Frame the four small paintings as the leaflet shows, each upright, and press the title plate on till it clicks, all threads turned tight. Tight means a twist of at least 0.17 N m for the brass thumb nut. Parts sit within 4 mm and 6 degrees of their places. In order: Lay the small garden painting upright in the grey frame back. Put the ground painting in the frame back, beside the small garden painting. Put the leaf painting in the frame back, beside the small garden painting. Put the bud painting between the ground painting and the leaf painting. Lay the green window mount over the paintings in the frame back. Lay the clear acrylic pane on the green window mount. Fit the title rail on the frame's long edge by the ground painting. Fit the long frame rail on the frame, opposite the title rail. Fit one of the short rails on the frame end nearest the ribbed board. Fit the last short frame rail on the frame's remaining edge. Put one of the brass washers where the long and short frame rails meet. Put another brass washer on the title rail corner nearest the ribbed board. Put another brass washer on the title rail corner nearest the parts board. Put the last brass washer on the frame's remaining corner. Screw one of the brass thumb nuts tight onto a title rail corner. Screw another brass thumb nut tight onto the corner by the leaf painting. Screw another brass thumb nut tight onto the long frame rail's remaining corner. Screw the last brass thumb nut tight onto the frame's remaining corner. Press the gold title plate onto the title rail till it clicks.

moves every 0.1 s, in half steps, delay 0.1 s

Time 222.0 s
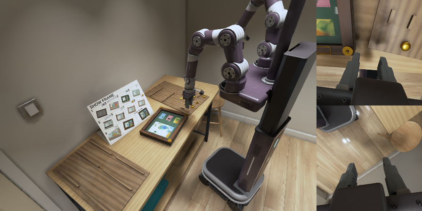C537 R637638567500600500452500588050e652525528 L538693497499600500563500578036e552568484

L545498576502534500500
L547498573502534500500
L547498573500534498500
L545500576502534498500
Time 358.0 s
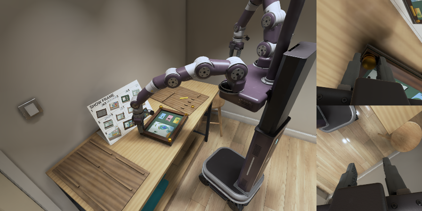C537 R636638567500600500452500588050e651524530 L452703453500600500503500600033e509606451

L502498500502386502500
L502498500500388500500
L502498500500388500500
L502496500500386500500
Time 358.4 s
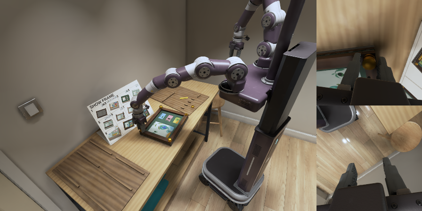C537 R636638567500600500452500588050e651524530 L452703453500600500425500566033e509606451

L504498499502386500500
L504498499502386502500
L502498500500386502500
L502496502500386500500
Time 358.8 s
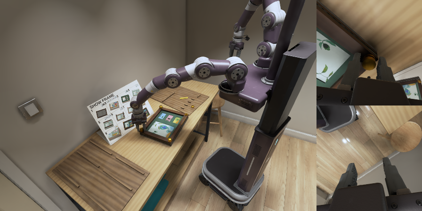C537 R636638567500600500452500588050e651524530 L452703453500600500401500485033e509606451

L502496502500386500500
L502498500500396500500
L502498500500416502500
L502496500500444502500
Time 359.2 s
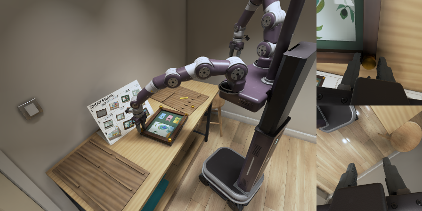C537 R636638567500600500452500588050e651524530 L452703453501600500446500416033e509606451

L504496499500476500500
hold
L502498500500500500500
hold
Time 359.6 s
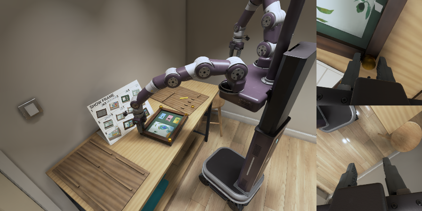C537 R636638567500600500452500588050e651524530 L452703453500600500470500405033e509605451

hold
L502496500500500500482
hold
hold
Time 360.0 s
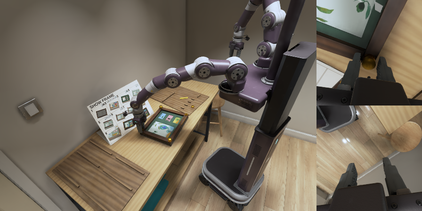C537 R636638567500600500452500588050e651524530 L452703453501600500470500405024e509606451

hold
L502498500500514502500
L502498500500538502500
L502498500500566500500
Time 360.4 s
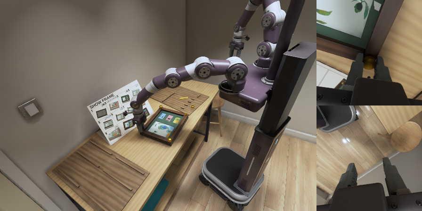C537 R636638567500600500452500588050e651524530 L452703453500600500466500406024e509606451

L502498500498592500500
L502498500498608500500
L502498500500612500500
L502498500500614500500
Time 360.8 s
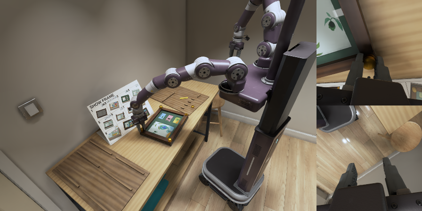C537 R636638567500600500452500588050e651524530 L452703453500600500410500456024e509606451

L502498500500614500500
L502498500500614500500
L502498500500614500500
L502498500498614500500
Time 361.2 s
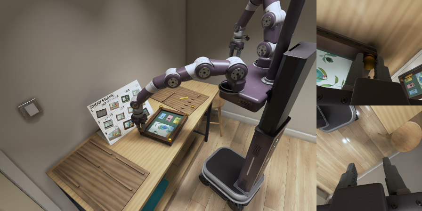C537 R636638567500600500452500588050e651524530 L452703453500600500409500541024e509606451

L502498500498614500500
Re500502500 L502498500500614500500e504506499
L502498500500614500500
L502498500498614500500
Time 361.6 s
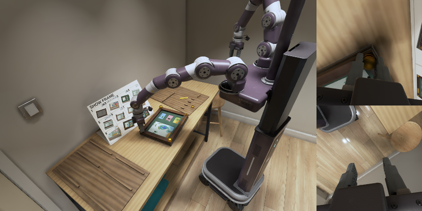C537 R636638567500600500452500588050e651524530 L452703453500600500474500597024e509606451

L502498500498614500500
L502498500498614500500
L502498500498614500500
L502498500498614500500
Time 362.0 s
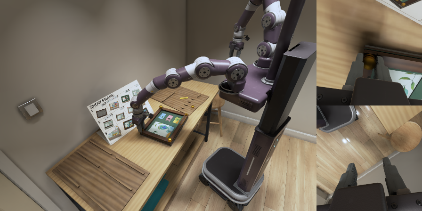C537 R636638567500600500452500588050e651524530 L452703453500600500558500582024e509606451

L502498500498614500500
L502498500500614502500
L502498500500614502500
L502498500498614500500
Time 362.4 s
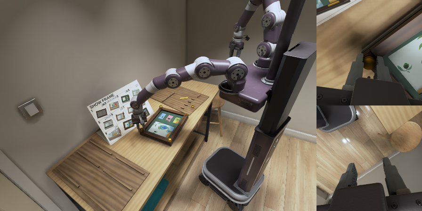C537 R636638567500600500452500588050e651524530 L452703453500600500600500508024e509606451

L502498500498614500500
L502498500500614500500
L502498500500614500500
L502498500500602500500
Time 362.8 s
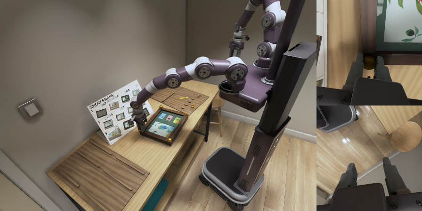C537 R636638567500600500452500588050e651524530 L452703453500600500569500428024e509606451

L502498500500584500500
L502498500500556502500
L502498500500524502500
L502498500500506500500
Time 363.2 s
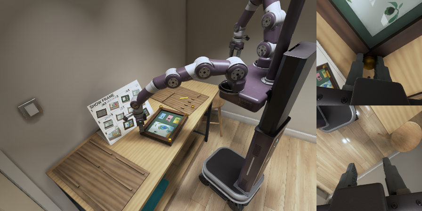C537 R636638567500600500452500588050e651524530 L452703453500600500522500402024e509606451

hold
hold
L502498500500500500510
L502496500500500500509
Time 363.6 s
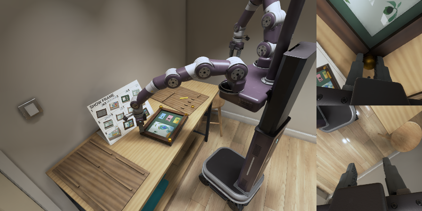C537 R636638567500600500452500588050e651524530 L452703453500600500521500402024e509606451

hold
hold
L504498499500488500500
L504498499500466502500
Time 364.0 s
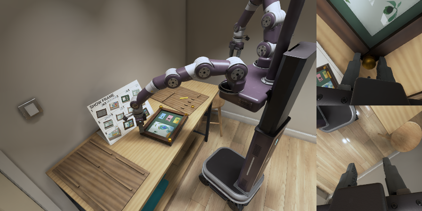C537 R636638567500600500452500588050e651524530 L452703453500600500522500403033e509606451

L502496500500440502500
L502496500500414500500
L504498499500398500500
L502498500500394500500
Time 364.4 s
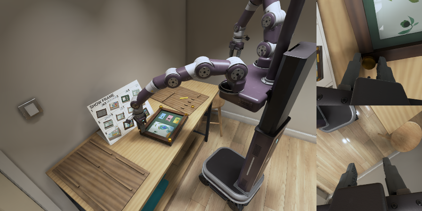C537 R636638567500600500452500588050e651524530 L452703453500600500569500427033e509606451

L502496502502394500500
L502496502502394500500
L502496500500394500500
L504498499500394500500
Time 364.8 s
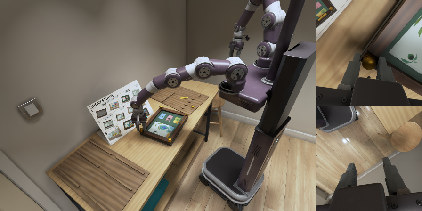C537 R636638567500600500452500588050e651524530 L452703453500600500600500501033e509606451

L504498499500394500500
L502496500500394500500
L502496500500394500500
L502498500502394500500
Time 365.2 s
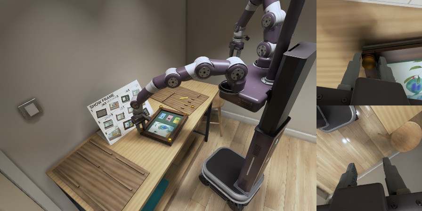C537 R636638567500600500452500588050e651524530 L452703453500600500568500574033e509606451

L502498500502394502500
L504498499500394500500
L504496499500394500500
L502496500500394500500
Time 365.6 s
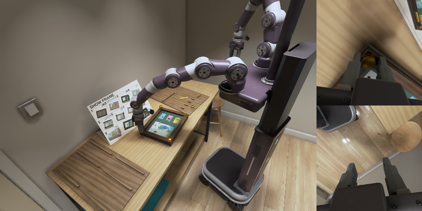C537 R636638567500600500452500588050e651524530 L452703453500600500492500600033e509606451

L502498500502394500500
L502498500502394502500
L504498499500404502500
L504496499500422500500
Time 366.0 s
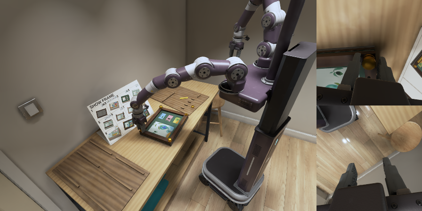C537 R636638567500600500452500588050e651524530 L452703453500600500422500563033e509606451

L502496502500448500500
L502498500500478500500
L502498500
hold
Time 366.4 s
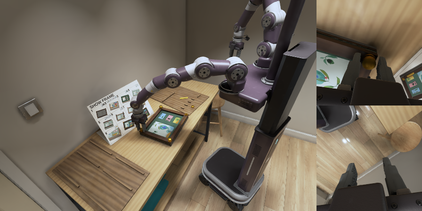C537 R636638567500600500452500588050e651524530 L452703453501600500406501535033e509606451

hold
L502496500500500502483
hold
L504498499500500500500
hold
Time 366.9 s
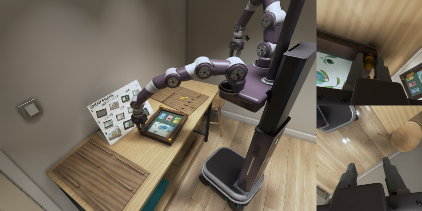C537 R636638567500600500452500588050e651524530 L452703453500600500407500536024e509606451

L504498499500512500500
L504498499500534500500
L504498499500562500490
L504498499500590500500
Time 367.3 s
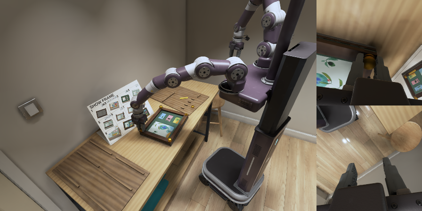C537 R636638567500600500452500588050e651524530 L452703453500600500412500547023e509605451

L504498499498604500500
L504498499498608500500
L504498499498610498500
L504498499498610498500
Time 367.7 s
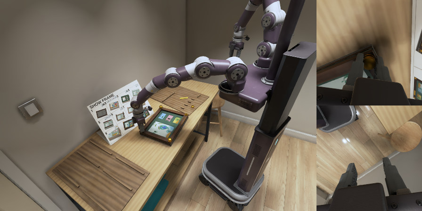C537 R636638567500600500452500588050e651524530 L452703453500600500458500591023e509605451

L504498499498608500500
L504498499498608500500
L504498499498610500500
L504498499498610500500
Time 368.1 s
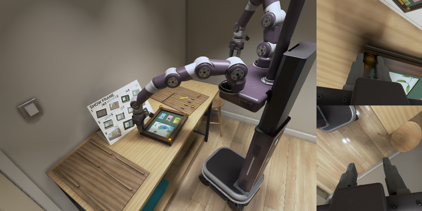C537 R636638567500600500452500588050e651524530 L452703453500600500539500592023e509605451

L502498500498608500500
L502498500498608500500e504510501
Re502502498 L502498500498600500500
L502498500498582502500
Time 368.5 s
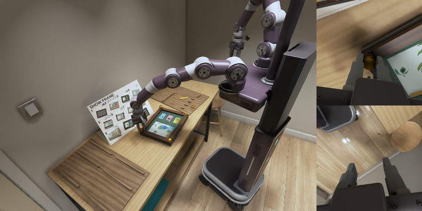C537 R636638567500600500452500588050e651524530 L452703453500600500597500523023e509606451

L502498500500556502500
L502498500500526500500
L502498500500508500500
hold
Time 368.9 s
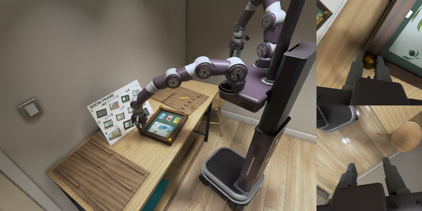C537 R636638567500600500452500587050e651524529 L452703453500600500598500480024e509606451

hold
L502498500500514500500
L502498500500530500500
L502498500500546500500
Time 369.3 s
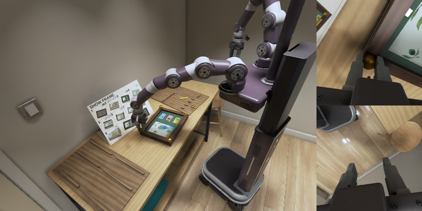C537 R636638567500600500452500588050e651524529 L452703453500600500597500476024e509607451

L502498500500558500500
L502498500500554502500
L502498500500542502500
L504496499500522500500
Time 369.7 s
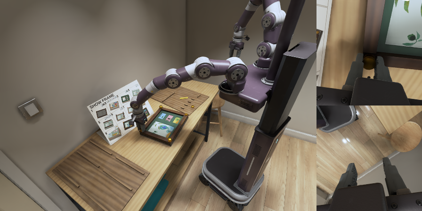C537 R636638567500600500452500588050e651524529 L452703453500600500581500441024e509606451

hold
hold
L504496499500502500500
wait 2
L504496499500502500514
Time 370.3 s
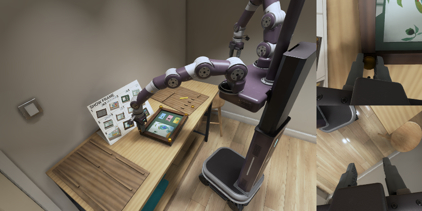C537 R636638567500600500452500588050e651524529 L452703453500600500575500434023e509606451

hold
hold
hold
L502488502
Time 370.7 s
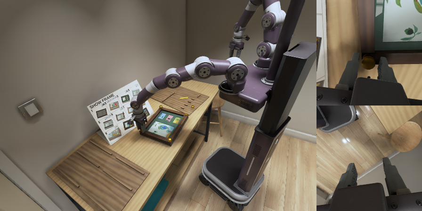C537 R637638567500600500452500588050e651524529 L452703453500600500575500434037e509606451

L502470502
L513454506500488500500
L533448515500468500500
L549456524500450500500
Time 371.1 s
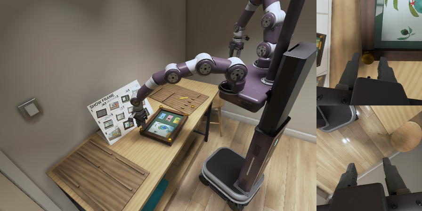C537 R636638567500600500452500587050e651524529 L453698454500600500577500436037e510599451

L560476531500438500500
L564494532500434498500
L562498530502436498500
L555498525502442498500
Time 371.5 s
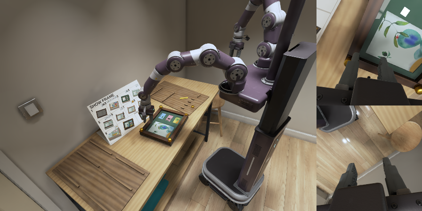C537 R637638567500600500452500588050e651524529 L466693461499600500598501481037e514585455

L546498523500452498500
L537498516500464500500
L526498512500476500500
L517498507502486498500
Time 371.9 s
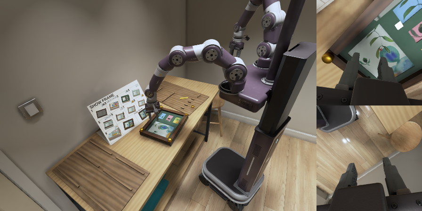C537 R636638567500600500452500588050e651524529 L475692465499600500599501514037e517579458

hold
L504500499500498500500
hold
L502498500
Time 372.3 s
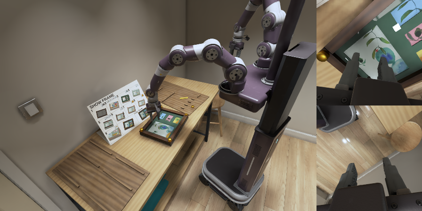C537 R636638567500600500452500588050e651524529 L476693466500600500598500519037e518579459

hold
B500497500
B501488500
B501475500
B502462500
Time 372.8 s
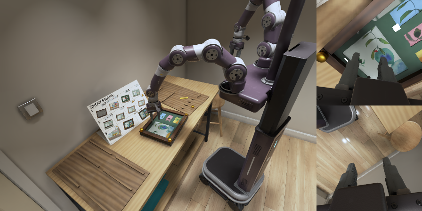C537 R637638568500600500452500588050e653524531 L477693466500600500598500519037e519579461

B502452500
B502445500
B503440500
B503439500
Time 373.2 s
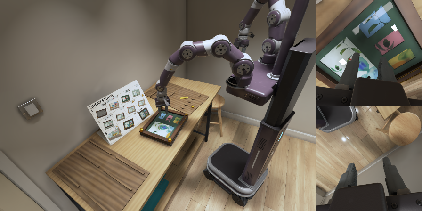C537 R654638583500600500452500588050e668524545 L493692481500600500598500519037e534578474

B503440500
B503445500
B502452500
B502461500
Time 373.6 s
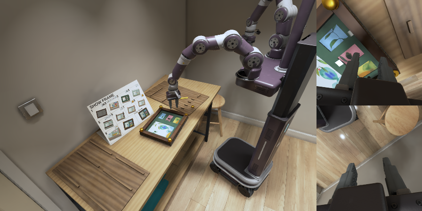C537 R673638600500600500452500587050e687524562 L513692498500600500598500519037e554579491

B501473500
B500487500
hold
hold
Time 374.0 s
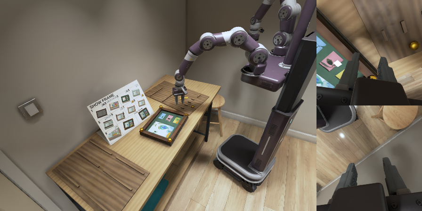C537 R683638609499600500452500588050e697524570 L523692507499600499598501519037e563579500

hold
hold
hold
hold
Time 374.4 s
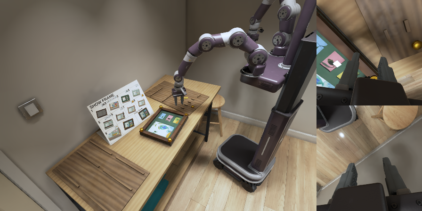C537 R682638608500600500452500588050e697524570 L521693506500600500598500519037e563579499

hold
hold
L513498506500488500500
L529498514500472500500
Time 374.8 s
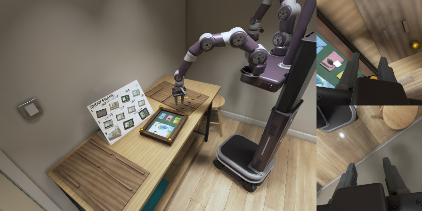C537 R682638608500600500452500588050e697524570 L522693506500600500598500519037e563579500

L546498523500456500500
L556498529500444500500
L562498532502438500500
L566500532502434500500
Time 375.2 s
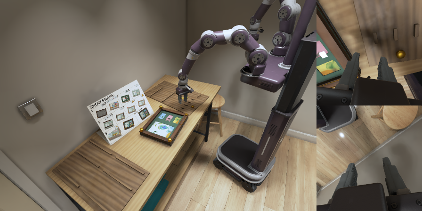C537 R682638608500600500452500587050e697524570 L530693511500600499587501549037e566575503

L564506532502436500500
L558514531502442500500
L542528521500458498500
L526542510500476498500
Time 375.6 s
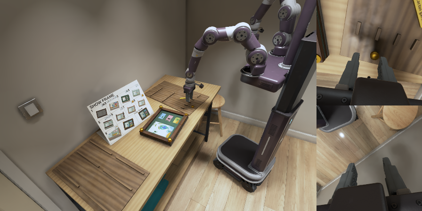C537 R682638608500600500452500587050e697524570 L544694518499600500555501584037e571573509

L511538504502488500500
L504526501
L502512498
L502502498
